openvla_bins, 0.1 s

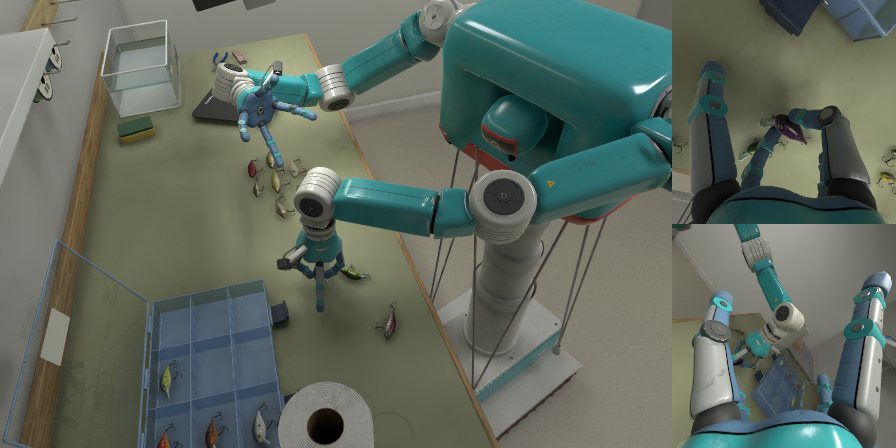R -108 -187 947, 57 55 -60, -82 36 -44, 126, tips 0 -72 124, 92 0 112, 0 73 123, -90 0 114. L -33 99 978, -2 70 72, -100 2 -5, 17, tips 0 16 121, 79 0 121, 0 -14 121, -76 0 122. Camera 801, -7 -70 -71

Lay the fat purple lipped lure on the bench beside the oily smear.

128 128 128 128 128 128 255 128 128 128 128 128 128 128 128 128 128 128 128 128 128 128 128 128 128 4 128 128 128 127 128 128 128 128 128 129 128 129
